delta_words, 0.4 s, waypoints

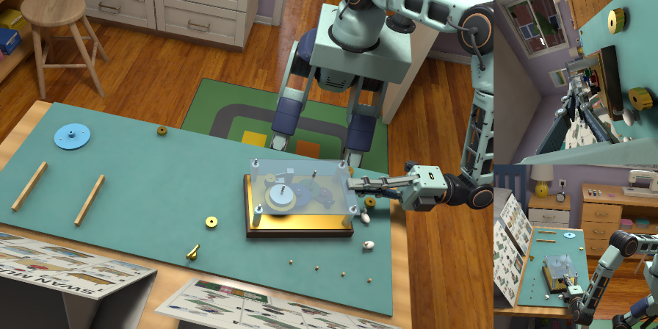R 295 670 479, -100 -4 -5, -3 100 0, 4. Base. Camera 772, 7 79 61, 100 -9 0

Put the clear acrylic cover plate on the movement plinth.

R down 1 open 15 B500500500
